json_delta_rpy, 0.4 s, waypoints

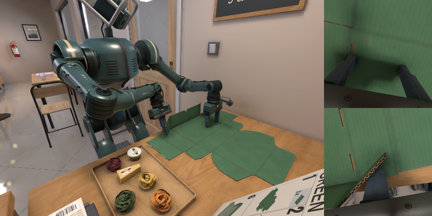R 338 65 829, 31 3 -95, -10 -99 -6, 0. L 473 308 815, 6 -1 -100, -12 -99 0, 80. Base. Camera 797 -419 1235, -64 65 -40, 72 69 -2

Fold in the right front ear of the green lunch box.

{"right": {"position": {"x": 43.7, "y": 46.7, "z": 4.2}, "rotation": {"roll": 6.5, "pitch": 14.3, "yaw": 2.0}}, "left": {"position": {"x": -4.8, "y": 0.7, "z": -13.9}, "rotation": {"roll": 0.3, "pitch": 1.1, "yaw": -0.6}}}
